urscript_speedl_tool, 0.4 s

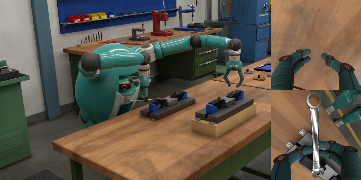R 21 585 1775, -1 99 13, -10 -13 99, 12, tips 0 -15 129, 12 14 131, -12 14 131. L 547 584 1986, -1 100 -1, -93 0 37, 28, tips 0 23 145, 12 -22 146, -12 -22 147. Base. Camera 665, -1 28 96, 100 5 0

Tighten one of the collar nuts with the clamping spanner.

speedl(in_tool([-0.026, 0.094, 0.011, 0.02, -0.17, 1.12]), a=5) # right
rq_move(255) # right
set_thumb([0.000, 0.000, 0.000]) # right
set_index([0.000, 0.000, 0.000]) # right
set_middle([0.000, 0.000, 0.000]) # right
speedl(in_tool([0.000, 0.000, 0.000, 0.00, 0.00, 0.00]), a=5) # left
rq_move(198) # left
set_thumb([0.000, 0.000, 0.000]) # left
set_index([0.000, 0.000, 0.000]) # left
set_middle([0.000, 0.000, 0.000]) # left
set_base([0.000, 0.000, 0.000])
